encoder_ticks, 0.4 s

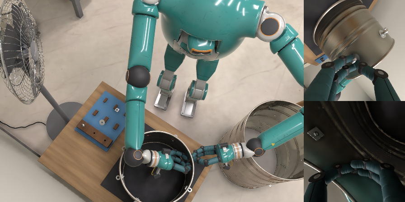R joints 88 8 -5 27 81 -89 132, 601 101 131, -24 87 -43, -54 -49 -68, 3, tips 0 -12 129, 12 1 124, -12 15 130. L joints 75 73 -77 98 23 23 -84, 578 117 144, 43 -88 -20, 70 19 69, 0, tips 0 5 144, 12 -8 147, -12 -1 145. Torso joints 421. Base. Camera 821 -29 1253, -35 -7 -93, -30 95 4
3050,2143,1994,2361,2965,1038,3549,3,0,-12,129,12,1,124,-12,15,130,2900,2875,1178,3159,2312,2308,1088,0,0,5,144,12,-8,147,-12,-1,145,421,0,0,2048

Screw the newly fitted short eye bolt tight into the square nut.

3046,2142,1993,2369,2964,1040,3554,0,0,-4,124,12,5,128,-12,6,127,2901,2875,1177,3160,2312,2306,1089,19,0,19,145,12,-23,146,-12,-17,146,421,0,0,2048
